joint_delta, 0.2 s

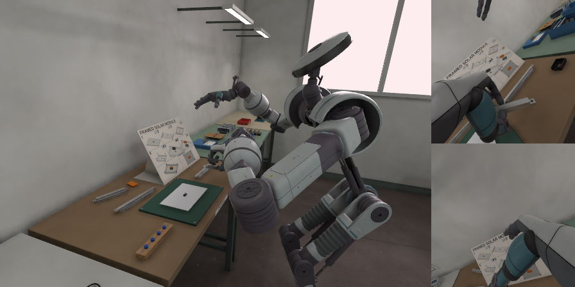R joints 24 65 30 138 -115 60 -80, 609 -338 1165, 49 76 -43, 82 -57 -9, 119, tips 21 -14 152, 30 130 154, 6 130 155. L joints 93 39 -81 137 27 -72 52, 547 -69 891, 23 -8 -97, -68 70 -22, 5, tips 24 -39 133, 27 -74 135, 8 -55 80. Torso joints 397. Camera 549 1076 1385, 0 -95 -30, -100 -1 4

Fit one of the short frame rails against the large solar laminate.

R501501499500500501501500 L530578499490567633399495t501494498i501507497m500499499
